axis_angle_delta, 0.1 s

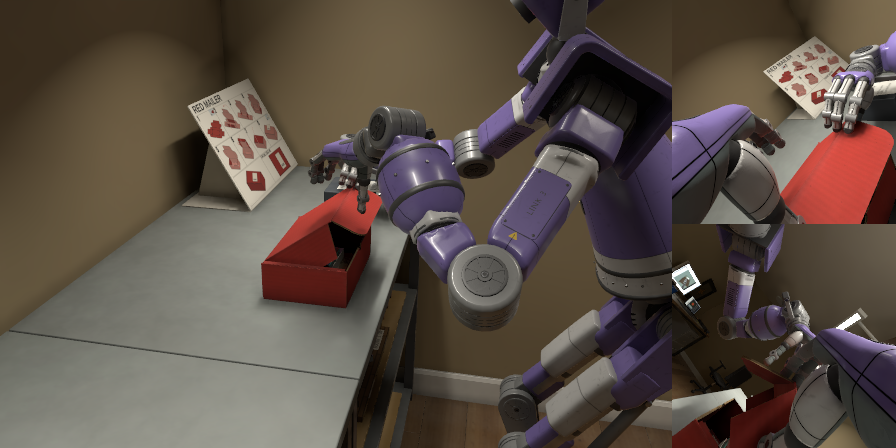R 478 -53 943, 6 84 -55, -37 53 76, 64, tips 15 7 124, 21 87 125, 4 84 125, -12 80 122. L 461 92 1001, 20 -27 -94, -77 55 -32, 90, tips 15 6 124, 21 -99 125, 4 -100 125, -13 -100 122. Base. Camera 217 1180 1385, 21 -90 -37, -97 -23 0

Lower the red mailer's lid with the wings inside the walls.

right position: 0.0 0.1 -0.1; rotation: 0.03 -0.79 0.62 0.1; gripper: 6.2; thumb: -0.1 0.1 0.0; index: 0.0 -0.2 0.0; middle: 0.0 -0.1 0.0; ring: 0.0 0.0 0.0
left position: -0.2 -0.8 -0.1; rotation: 0.37 0.47 0.80 9.4; gripper: 9.1; thumb: 0.0 0.1 0.0; index: 0.0 -0.1 0.0; middle: 0.0 0.1 0.0; ring: 0.0 -0.1 0.0
base: 0.0 0.0 0.0
